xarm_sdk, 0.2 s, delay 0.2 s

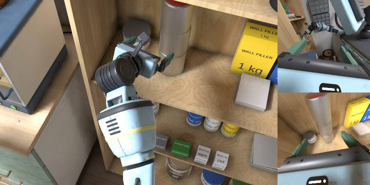R 602 -451 262, 88 -15 -46, -17 -99 0, 110. L 385 107 373, -16 -99 -7, -91 17 -38, 110. Camera 14 -624 992, 51 18 -84, 34 -94 0
right.set_servo_cartesian([602.2, -451.4, 262.1, -179.6, -62.9, -10.0])
right.set_gripper_position(850)
left.set_servo_cartesian([384.6, 106.9, 372.7, -100.3, -67.1, -179.5])
left.set_gripper_position(850)

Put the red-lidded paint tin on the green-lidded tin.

finish()
